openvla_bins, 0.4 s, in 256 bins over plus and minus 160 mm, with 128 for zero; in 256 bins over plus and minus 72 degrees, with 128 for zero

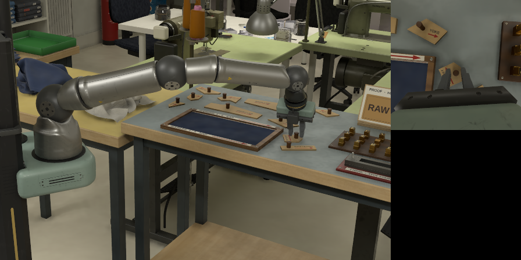R 320 7 2007, 13 71 69, 93 15 -32, 24. Base. Camera 768, 2 -93 -37

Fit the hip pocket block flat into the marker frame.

128 130 129 128 128 128 56 128 128 128
